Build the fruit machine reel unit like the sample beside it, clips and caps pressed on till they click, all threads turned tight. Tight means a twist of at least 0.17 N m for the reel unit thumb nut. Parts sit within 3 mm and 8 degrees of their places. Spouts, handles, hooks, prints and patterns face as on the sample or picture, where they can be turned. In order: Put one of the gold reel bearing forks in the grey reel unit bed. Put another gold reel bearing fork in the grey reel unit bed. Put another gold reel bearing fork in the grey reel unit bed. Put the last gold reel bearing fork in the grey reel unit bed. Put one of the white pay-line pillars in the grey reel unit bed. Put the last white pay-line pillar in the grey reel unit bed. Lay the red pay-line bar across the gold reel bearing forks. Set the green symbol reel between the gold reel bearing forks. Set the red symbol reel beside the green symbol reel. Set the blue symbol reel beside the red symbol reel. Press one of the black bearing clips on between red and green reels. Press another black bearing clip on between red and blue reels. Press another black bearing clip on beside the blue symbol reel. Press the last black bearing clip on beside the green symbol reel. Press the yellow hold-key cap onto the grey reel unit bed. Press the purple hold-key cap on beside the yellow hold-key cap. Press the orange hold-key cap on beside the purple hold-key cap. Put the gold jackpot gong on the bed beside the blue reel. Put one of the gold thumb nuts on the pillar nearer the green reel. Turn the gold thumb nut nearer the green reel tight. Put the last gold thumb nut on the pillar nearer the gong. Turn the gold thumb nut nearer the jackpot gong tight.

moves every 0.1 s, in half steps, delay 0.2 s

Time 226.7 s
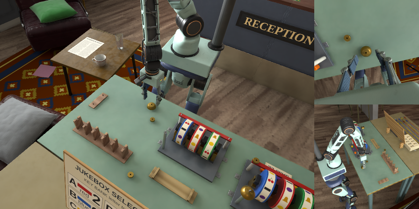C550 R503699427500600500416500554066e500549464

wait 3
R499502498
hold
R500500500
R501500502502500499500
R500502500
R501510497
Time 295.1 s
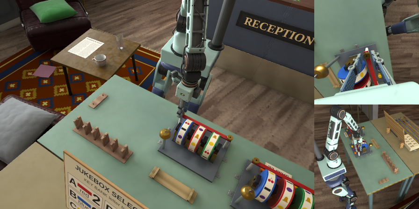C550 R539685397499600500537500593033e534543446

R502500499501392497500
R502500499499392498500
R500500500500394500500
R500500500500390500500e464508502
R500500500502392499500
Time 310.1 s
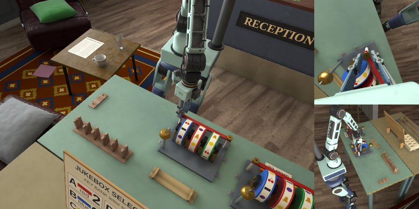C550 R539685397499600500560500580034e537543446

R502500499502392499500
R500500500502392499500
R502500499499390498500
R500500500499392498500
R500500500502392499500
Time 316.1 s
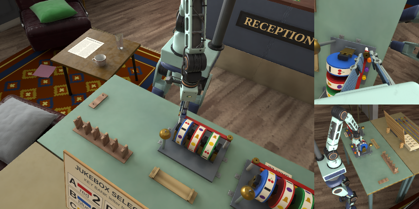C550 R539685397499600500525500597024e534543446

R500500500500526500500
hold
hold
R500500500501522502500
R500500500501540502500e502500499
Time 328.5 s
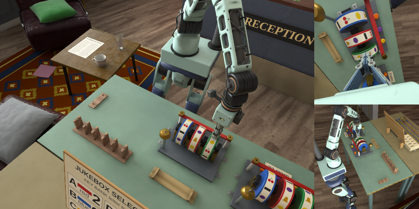C550 R567673359500600499562500578000e548553428

R490502485
R493502488
R495502493
hold
R500498500
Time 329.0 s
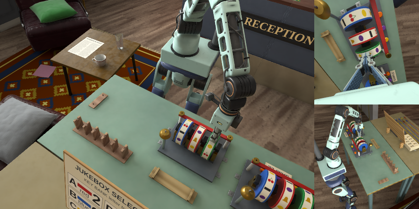C550 R565673355500600500562500578000e547555426

R500492500
R500482500
R500476500
R500484500
hold
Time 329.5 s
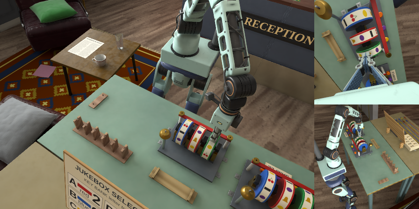C550 R565671355500600499562500578000e547554427

hold
R500490500
R500476500500500500540
R500452500500500500540
R493436503501500502540
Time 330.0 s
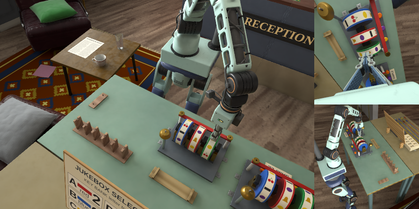C550 R565668355500600499562500578000e547553429

R472432516501500502540
R450440531500500500540
R429460544500500500540
R420476552502500499534
R424488548
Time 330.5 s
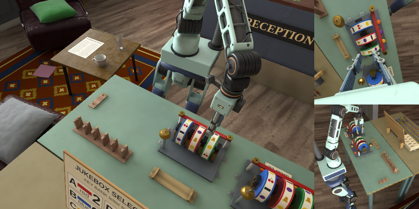C550 R557652360500600499562501578053e544545440

R437490541
R454494530
R471496518
R488500507
R496500502
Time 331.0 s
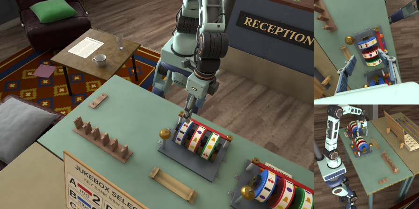C550 R540649371500600499562500578080e540541450

R500500500501500502500
hold
hold
hold
hold
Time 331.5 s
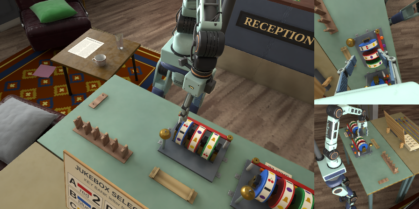C550 R539649371499600500562500578080e541541450

hold
hold
hold
hold
hold
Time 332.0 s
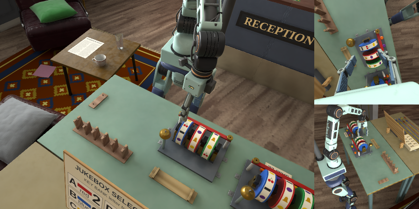C550 R539649371499600500562500578080e541541450

hold
hold
hold
hold
hold
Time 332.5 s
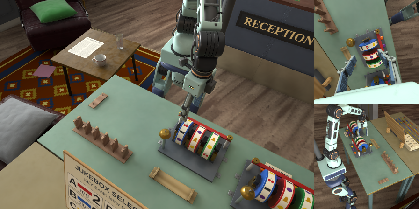C550 R539649371499600500562500578080e541541450

done
